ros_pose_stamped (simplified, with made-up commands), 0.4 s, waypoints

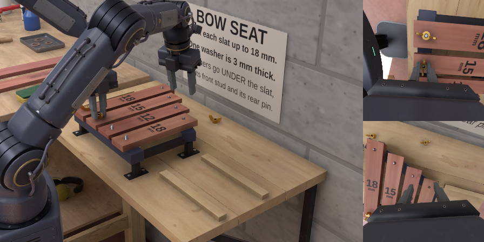R 593 -38 173, 16 7 -98, 39 -92 0, 53. L 379 71 108, 0 0 -100, 100 4 0, 16. Base. Camera -152 -1135 735, 50 74 -45, 83 -56 -1
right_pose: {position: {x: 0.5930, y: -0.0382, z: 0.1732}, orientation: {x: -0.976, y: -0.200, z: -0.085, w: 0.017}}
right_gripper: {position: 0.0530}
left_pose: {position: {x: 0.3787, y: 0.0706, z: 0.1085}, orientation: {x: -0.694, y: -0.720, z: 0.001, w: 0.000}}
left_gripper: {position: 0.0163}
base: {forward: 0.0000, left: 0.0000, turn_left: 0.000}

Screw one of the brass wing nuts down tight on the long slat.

right_pose: {position: {x: 0.5925, y: -0.0379, z: 0.1731}, orientation: {x: -0.977, y: -0.197, z: -0.084, w: 0.018}}
left_pose: {position: {x: 0.3794, y: 0.0712, z: 0.1087}, orientation: {x: -0.949, y: -0.316, z: -0.001, w: -0.001}}
left_gripper: {position: 0.0006}
base: {forward: 0.0001, left: -0.0003, turn_left: 0.000}
